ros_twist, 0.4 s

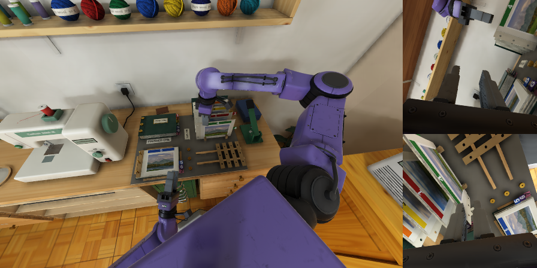R 458 -274 954, 0 1 -100, -71 71 0, 16. L 337 -38 882, 72 -55 43, 27 -34 -90, 36. Base. Head -31 54. Camera 113 -38 1424, 50 -31 -81, -52 -85 0

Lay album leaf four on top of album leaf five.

right_twist: {linear: {x: -0.031, y: -0.181, z: -0.004}, angular: {x: 0.00, y: 0.00, z: 0.62}}
right_gripper: {position: 0.016}
left_twist: {linear: {x: 0.022, y: 0.038, z: 0.036}, angular: {x: -0.31, y: -0.49, z: -0.35}}
left_gripper: {position: 0.036}
cmd_vel: {linear: {x: 0.000, y: 0.000}, angular: {z: 0.000}}
head: {pan: 0.00, tilt: 0.00}
